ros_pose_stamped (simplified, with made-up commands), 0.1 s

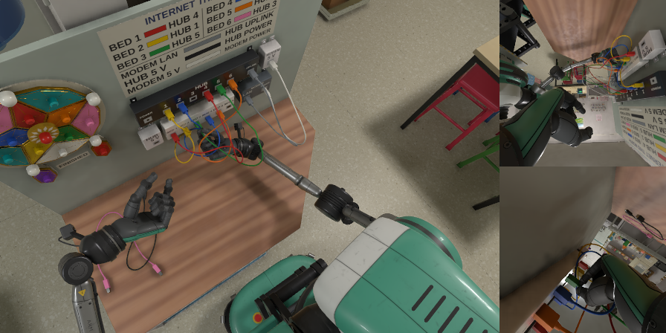R 679 47 217, 25 33 91, 19 90 -38, 0, tips 14 39 124, 16 53 126, 7 44 64, -10 40 58, -21 40 52. L 507 239 440, 50 -80 33, 29 51 81, 17, tips 15 -25 125, 16 -69 125, 6 -43 74, -10 -40 66, -21 -39 60. Base. Camera 238 261 1099, 28 -29 -92, -55 -83 9
right_pose: {position: {x: 0.6787, y: 0.0475, z: 0.2166}, orientation: {x: -0.184, y: 0.107, z: -0.119, w: 0.970}}
right_gripper: {position: 0.0000}
right_thumb: {thumb_x: 0.0137, thumb_y: 0.0394, thumb_z: 0.1236}
right_index: {index_x: 0.0163, index_y: 0.0533, index_z: 0.1260}
right_middle: {middle_x: 0.0066, middle_y: 0.0437, middle_z: 0.0644}
right_ring: {ring_x: -0.0096, ring_y: 0.0405, ring_z: 0.0578}
right_little: {little_x: -0.0214, little_y: 0.0404, little_z: 0.0525}
left_pose: {position: {x: 0.5070, y: 0.2386, z: 0.4405}, orientation: {x: 0.495, y: 0.303, z: 0.008, w: 0.814}}
left_gripper: {position: 0.0165}
left_thumb: {thumb_x: 0.0149, thumb_y: -0.0246, thumb_z: 0.1245}
left_index: {index_x: 0.0155, index_y: -0.0691, index_z: 0.1254}
left_middle: {middle_x: 0.0061, middle_y: -0.0432, middle_z: 0.0741}
left_ring: {ring_x: -0.0096, ring_y: -0.0399, ring_z: 0.0658}
left_little: {little_x: -0.0211, little_y: -0.0387, little_z: 0.0599}
base: {forward: 0.0000, left: 0.0000, turn_left: 0.000}

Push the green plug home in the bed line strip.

right_pose: {position: {x: 0.6820, y: 0.0448, z: 0.2152}, orientation: {x: -0.182, y: 0.113, z: -0.125, w: 0.969}}
right_thumb: {thumb_x: 0.0212, thumb_y: 0.0809, thumb_z: 0.0991}
right_index: {index_x: 0.0264, index_y: 0.0096, index_z: 0.0964}
right_middle: {middle_x: 0.0066, middle_y: 0.0447, middle_z: 0.0626}
right_ring: {ring_x: -0.0106, ring_y: 0.0414, ring_z: 0.0569}
right_little: {little_x: -0.0211, little_y: 0.0405, little_z: 0.0523}
left_pose: {position: {x: 0.5108, y: 0.2386, z: 0.4388}, orientation: {x: 0.495, y: 0.305, z: 0.007, w: 0.813}}
left_gripper: {position: 0.0169}
left_thumb: {thumb_x: 0.0155, thumb_y: -0.0239, thumb_z: 0.1245}
left_index: {index_x: 0.0154, index_y: -0.0692, index_z: 0.1254}
left_middle: {middle_x: 0.0057, middle_y: -0.0434, middle_z: 0.0734}
left_ring: {ring_x: -0.0097, ring_y: -0.0400, ring_z: 0.0650}
left_little: {little_x: -0.0208, little_y: -0.0386, little_z: 0.0599}
base: {forward: -0.0001, left: 0.0001, turn_left: 0.000}
